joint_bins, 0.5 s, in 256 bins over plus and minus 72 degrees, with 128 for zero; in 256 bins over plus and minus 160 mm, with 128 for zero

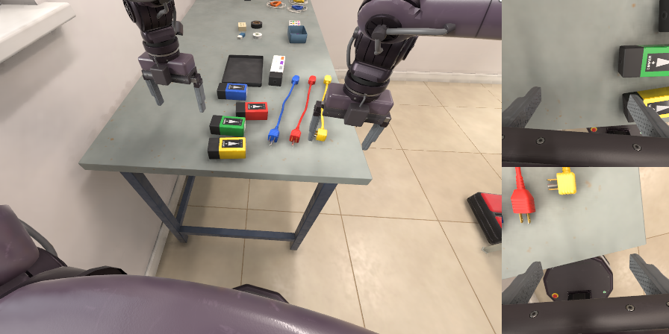R joints 130 20 -119 92 -75 37 158, 503 -94 900, 0 0 -100, 0 -100 0, 110. L joints -39 145 37 87 -74 40 128, 531 308 908, 0 0 -100, 0 -100 0, 110. Torso joints 535. Camera 128 19 1238, 59 14 -80, 24 -97 0

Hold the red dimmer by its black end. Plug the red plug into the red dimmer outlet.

124 121 128 119 128 129 128 162 128 127 129 130 133 125 124 162 128
